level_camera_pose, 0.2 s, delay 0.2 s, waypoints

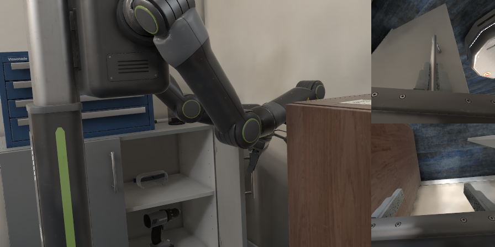R 351 302 1164, 2 100 1, -42 0 91, 110. L 212 373 1421, -33 93 14, -39 0 -92, 12. Camera 989, -1 14 99, 100 6 0
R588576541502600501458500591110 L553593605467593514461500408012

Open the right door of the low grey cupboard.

R588575541502600501458500591110 L553593606468594514461500408032
